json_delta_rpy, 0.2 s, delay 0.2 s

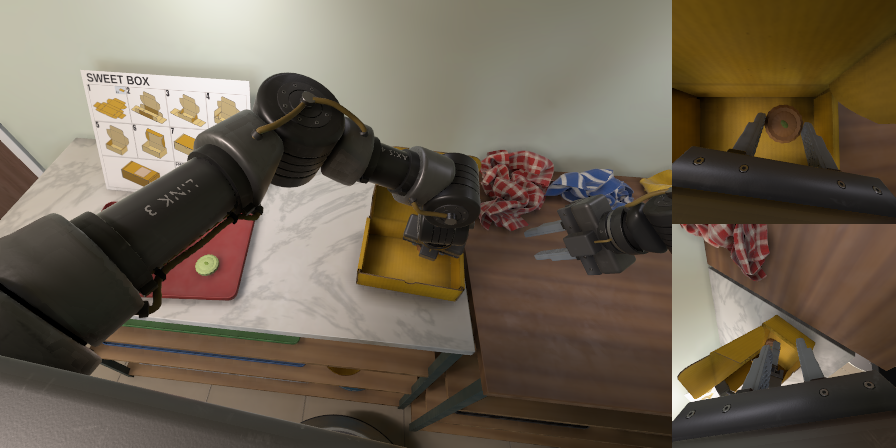R 511 -283 180, 34 40 -85, -66 -54 -52, 34. L 553 -115 65, 41 -10 -91, -23 -97 0, 51. Base. Head 11 53. Camera 123 13 669, 59 11 -80, 19 -98 0

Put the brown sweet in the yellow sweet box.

{"left": {"position": {"x": 0.8, "y": 0.2, "z": -9.9}, "rotation": {"roll": 0.1, "pitch": 0.2, "yaw": -0.1}, "grip": 0.60}}
